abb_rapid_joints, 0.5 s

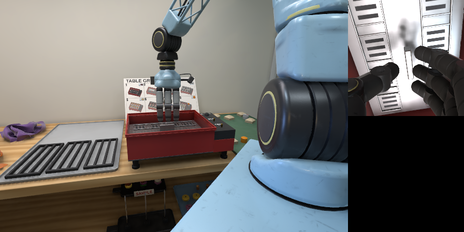R joints 63 19 46 124 -17 47 -136, 506 -187 158, -5 5 -100, -63 77 7, 20, tips 0 -22 176, 30 21 178, 0 20 178, -30 21 178. Torso joints 457. Base. Camera 66 360 372, 57 -76 -30, -80 -60 0
MoveAbsJ [63.4,19.2,46.0,124.3,-16.7,47.1,-136.0], vmax, fine, tool0;
g_MoveTo 19.5;
Set_thumb [0.0,-22.5,176.0];
Set_index [30.3,20.6,178.1];
Set_middle [0.0,20.4,178.3];
Set_ring [-30.3,20.6,178.1];
Set_torso [457.0];
Set_base [0.0,0.0,0.0];

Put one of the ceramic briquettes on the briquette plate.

MoveAbsJ [63.2,16.2,37.4,119.8,-12.9,48.1,-114.0], vmax, fine, tool0;
Set_thumb [0.0,-22.4,176.1];
Set_index [30.3,20.7,178.4];
Set_middle [0.0,21.2,178.5];
Set_ring [-30.3,21.2,177.7];
